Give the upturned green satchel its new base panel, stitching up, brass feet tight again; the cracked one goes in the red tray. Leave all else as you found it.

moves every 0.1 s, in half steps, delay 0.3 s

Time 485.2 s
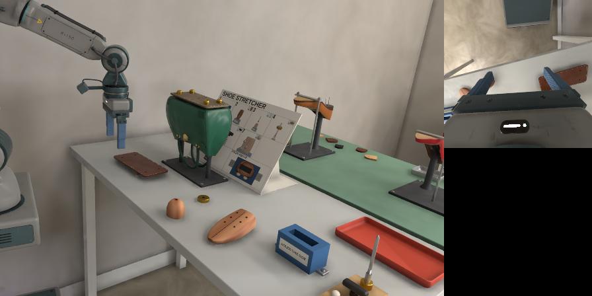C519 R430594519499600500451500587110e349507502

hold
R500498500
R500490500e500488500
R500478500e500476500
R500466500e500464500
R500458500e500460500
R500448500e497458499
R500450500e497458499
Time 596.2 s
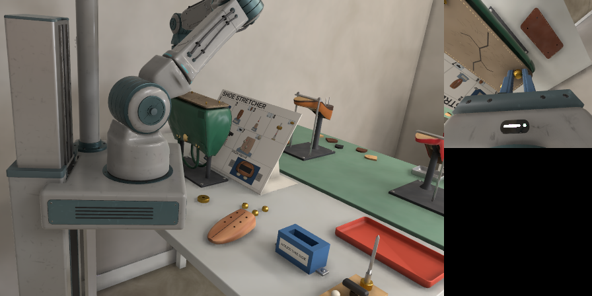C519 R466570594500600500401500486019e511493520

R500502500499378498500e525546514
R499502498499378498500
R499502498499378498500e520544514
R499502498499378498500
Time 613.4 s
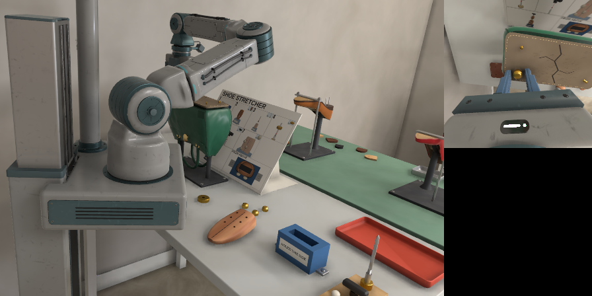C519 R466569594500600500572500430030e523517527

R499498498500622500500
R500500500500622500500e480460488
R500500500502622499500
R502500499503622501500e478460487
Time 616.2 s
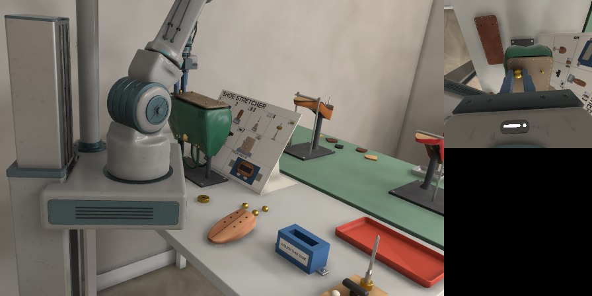C519 R466569594500600500568500573019e487475516

R499502498499380498500
R499502498498380501500
R499502498498378501500e544534509
R499502498497378499500
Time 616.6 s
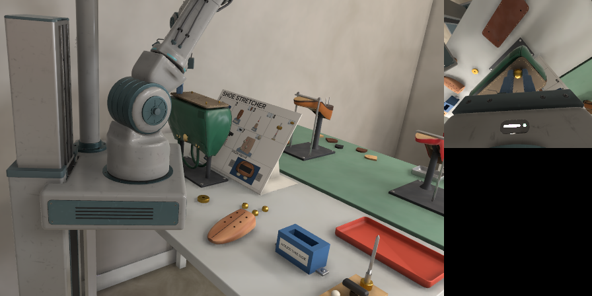C519 R466569594500600500486500599019e496480517

R499502498497380499500e543540511
R499502498497380499500
R499502498497378499500e539544513
R499502498499378498500
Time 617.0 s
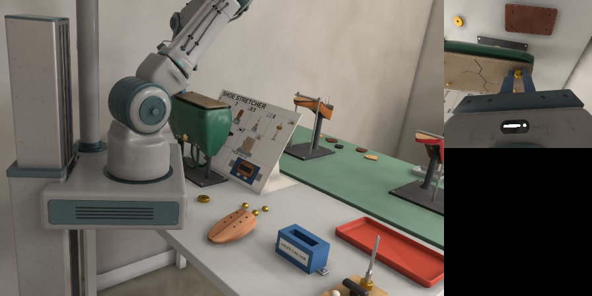C519 R466569594500600501414500551019e504486518

R499502498499378498500e535546512
R499502498497378499500
R499502498497380499500e527546515
R499502498499380498500
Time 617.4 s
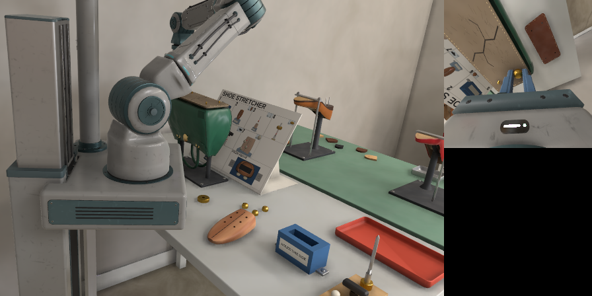C519 R466569595500600501403500477019e512495520

R499502498500378500500e524544512
R499502498499378498500
R499502498499380498500e518544513
R500502500497380499500
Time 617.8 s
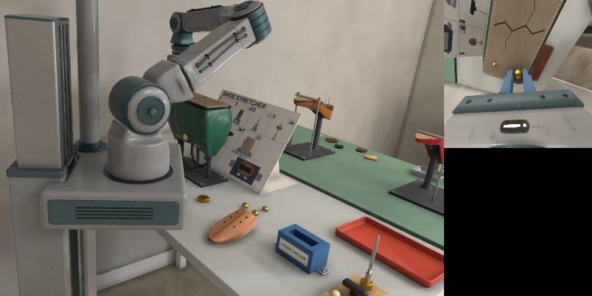C519 R466569594500600500457500410019e518504523

R500502500498378501500e514542514
R500502500500378500500
R500502500500378500500e511538511
R499498498499378498500e507538512
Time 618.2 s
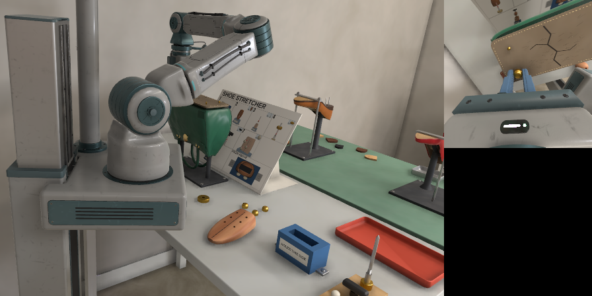C519 R466569594500600500552500415019e522512526

R500494500497388499500
R500494500498428501500
R500498500500472500500
R499500498
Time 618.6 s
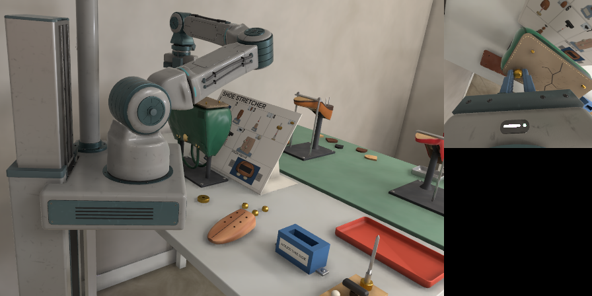C519 R466569594500600500599500487019e524520528

hold
R499496498500502500500
R501480497500506500500e498496501
R505460492500514500500
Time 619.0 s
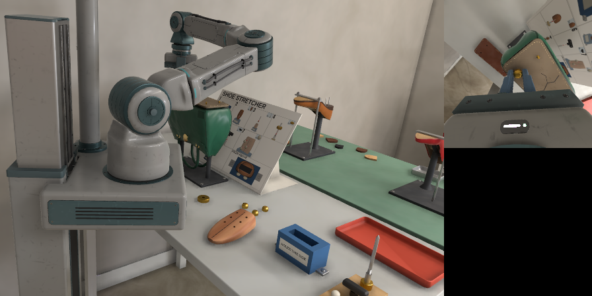C519 R466568594500600500600500509019e524522529

R521446471500530500500e510450460
R541444444500550500500e522426423
R560454417500566500500e537432396
R574470403501578502500e547450381
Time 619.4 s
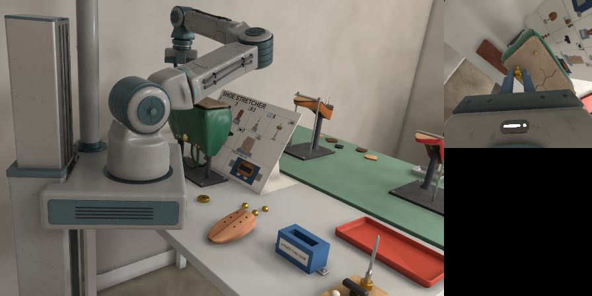C519 R467563593500600500600500501019e524520528

R581490398499586503500e547462371
R581508398498590501500e537470368
R580526401498594501500e527476368
R578540406500598500500e516480370
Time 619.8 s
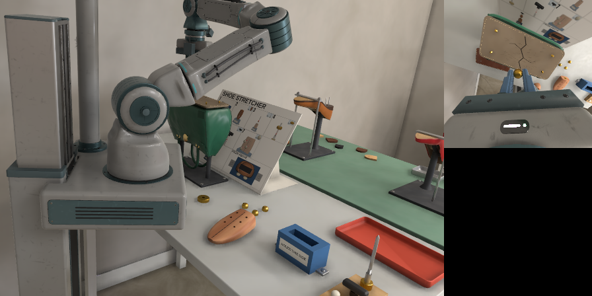C519 R480554576500600501588501452019e531507508

R575556411500600500500e507484379
R569572418500600500500e500488393
R560586428498600501500e495490414
R552596435500602500500e491490433
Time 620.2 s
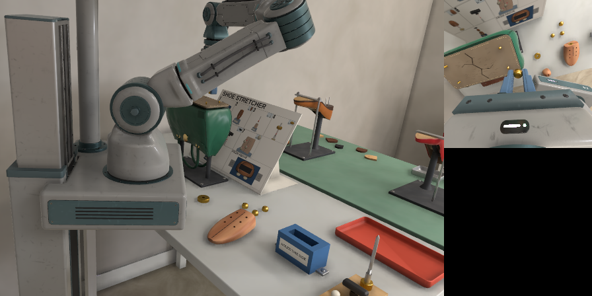C519 R497561555500600501536501407019e537501480

R545606444500600500500e492494456
R539612451500598500500e497498475
R532618460500596500500e503506497
R526620467502594499500e511516513
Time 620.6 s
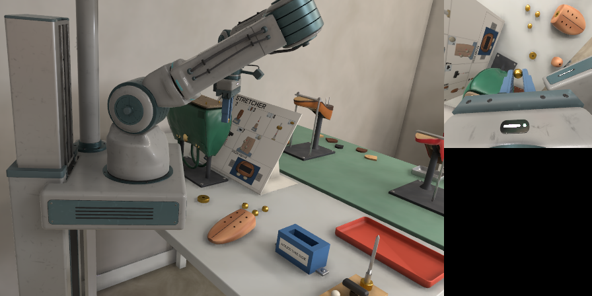C519 R510580540500600500463500407019e537499461

R520622473502588499500e521530526
R517622476500584500500e531544535
R511618483500576500500e536560538
R506610489499564498500e536566533
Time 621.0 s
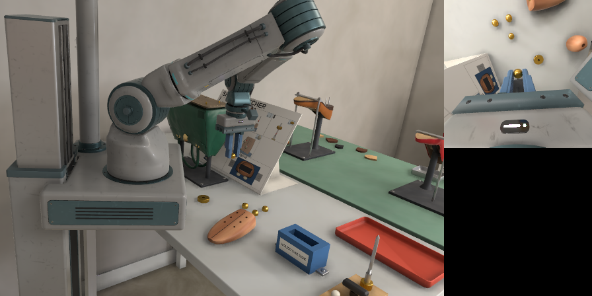C519 R515602533500600500416500445019e537501459

R503586492499542498500
R501560497500522500500
R499538498502510499500
R500526500
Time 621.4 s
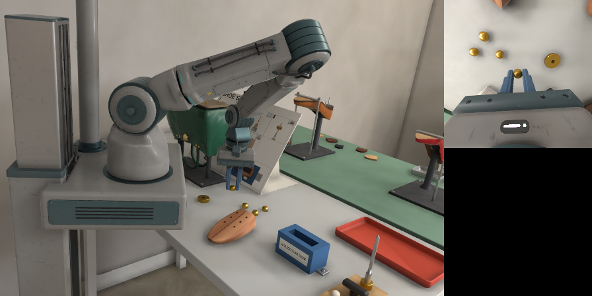C519 R518630529500600500400500501019e545513466

R500512500500500500500
R500504500
hold
hold
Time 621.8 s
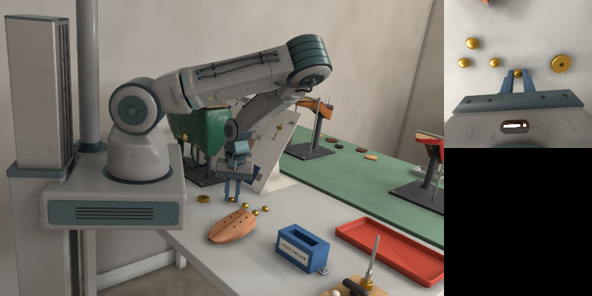C519 R518638529500600500400500508019e548520469

R500500500
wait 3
R500500500500500500515
R500500500500500500514
hold
hold
R500494500
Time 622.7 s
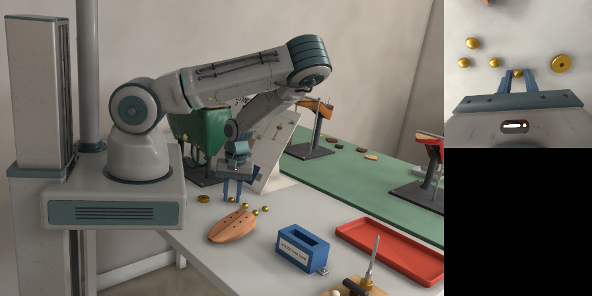C519 R518638529500600500400500508027e548521470

R500478500500502500500
R500458500500508500540
R500438500500524500540
R501420502500542500540e472438472
R500400506500560500538e462426467
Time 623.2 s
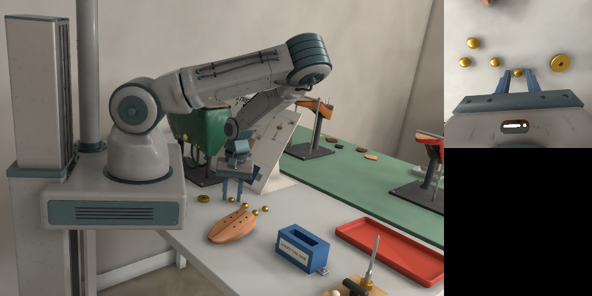C519 R518636529500600500400500508033e547519469

R499384509500574500500e449414468
R498378511500584500500e440410472
R498378516501588502500e431412477
R498380522501592502500e426416486
